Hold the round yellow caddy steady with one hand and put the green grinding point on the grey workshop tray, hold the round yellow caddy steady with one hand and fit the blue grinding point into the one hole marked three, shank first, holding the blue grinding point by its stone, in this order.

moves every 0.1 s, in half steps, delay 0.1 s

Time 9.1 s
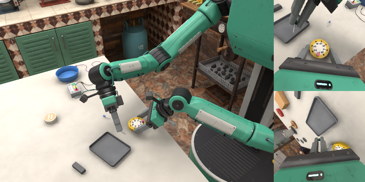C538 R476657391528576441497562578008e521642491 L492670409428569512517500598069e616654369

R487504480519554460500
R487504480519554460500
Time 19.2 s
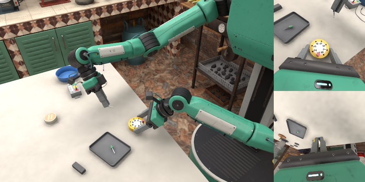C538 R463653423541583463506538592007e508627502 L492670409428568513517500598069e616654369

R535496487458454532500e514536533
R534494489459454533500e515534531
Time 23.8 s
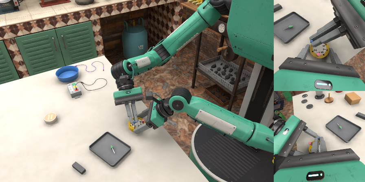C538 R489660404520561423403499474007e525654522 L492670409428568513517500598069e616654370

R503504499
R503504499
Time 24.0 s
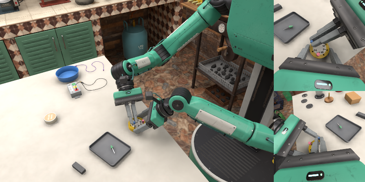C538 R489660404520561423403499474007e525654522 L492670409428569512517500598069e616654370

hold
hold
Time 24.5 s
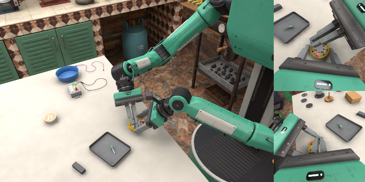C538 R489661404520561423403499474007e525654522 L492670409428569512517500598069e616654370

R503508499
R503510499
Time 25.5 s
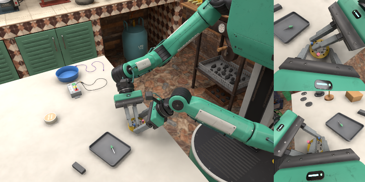C538 R489663404520561423403499474018e526655522 L492670409428568513517500598069e616654370

R502490504
R501482510
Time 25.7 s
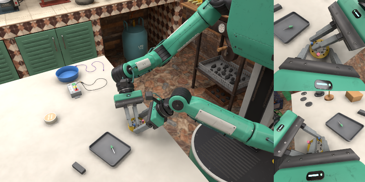C538 R489663404520561423403499474018e526655522 L492670409428569513517500598082e616654370

R496466521e493494507
R494450532e488488514 L503496499
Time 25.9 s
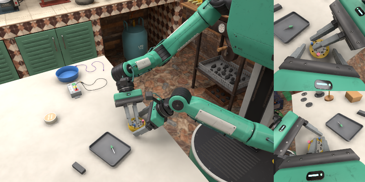C538 R489662405520561423403499474018e525655523 L492670409428569513517500598096e616654370

R490432544e482480524 L508488498
R488422554500500500540e478472531 L516478498
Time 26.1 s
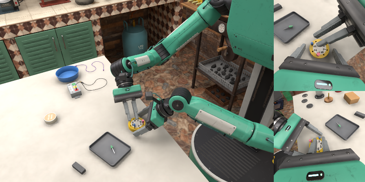C538 R488655409520561423403499474018e524652526 L493669409428569513517500598096e616654369

R485420560500500500540e476470532 L527464496
R488426554500500500540e480472527 L537448495502500501507
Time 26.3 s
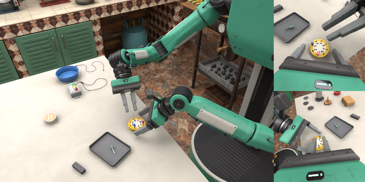C538 R486647415519561423403499475043e521649530 L494667408428569512517500598096e617654368

R491444539500500500526 L547434490
R496464524 L553424489500500500508
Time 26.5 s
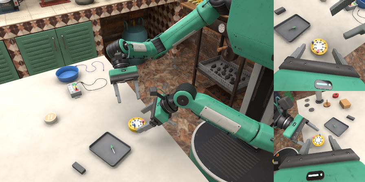C538 R485640421519561423403499475080e520647533 L498661408428568513517500599103e619653365

R500482512 L553424489
L549432491
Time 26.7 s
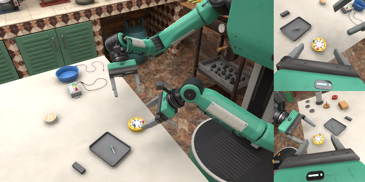C538 R484637423519561423403499475080e519646534 L504653407428568513517500599108e620651361

L535450494
L524468496
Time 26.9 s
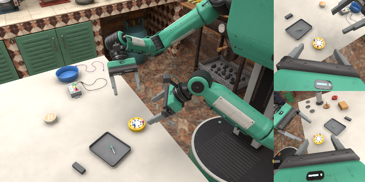C538 R484637423519561423403499475080e519646534 L507648406428568513517500599108e621650360

hold
L506494499
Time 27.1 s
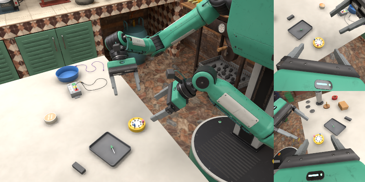C538 R484637423519561423403499475080e519646534 L510644406428568513517500599108e621649359

hold
hold
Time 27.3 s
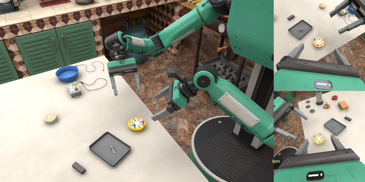C538 R484637423519561423403499475080e519646534 L510644405428568513517500599108e621649359

hold
hold
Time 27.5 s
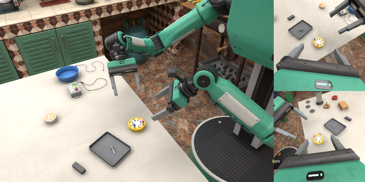C538 R484637423519561423403499474080e519646534 L510644405428568513517500599108e621649358

hold
hold
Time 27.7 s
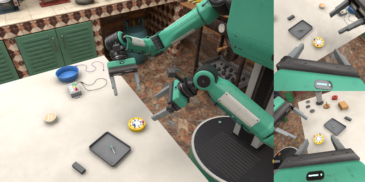C538 R484637423519561423403499474080e519646534 L510644405428568513517500599108e621649359

hold
hold
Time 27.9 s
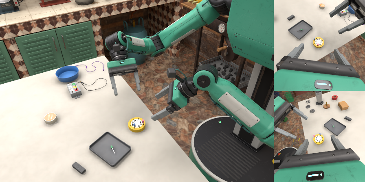C538 R484637423519561423403499474080e519646534 L510644405428568513517500599108e621649359

hold
hold
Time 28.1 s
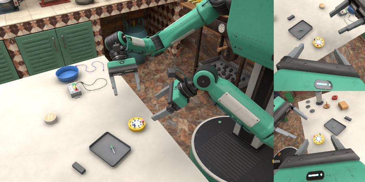C538 R484637423519561423403499474080e519646534 L510644405428568513517500599108e621649359

done
